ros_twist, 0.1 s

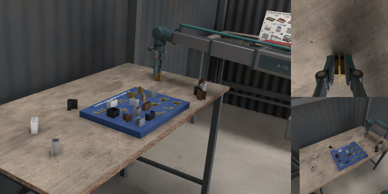R 920 -138 892, 0 0 -100, -45 -90 0, 16. Base. Camera -9 1518 1465, 48 -80 -36, -84 -54 6

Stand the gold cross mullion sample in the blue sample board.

twist: {linear: {x: 0.000, y: 0.000, z: 0.000}, angular: {x: 0.00, y: 0.00, z: 0.00}}
gripper: {position: 0.000}
cmd_vel: {linear: {x: 0.000, y: 0.000}, angular: {z: 0.00}}
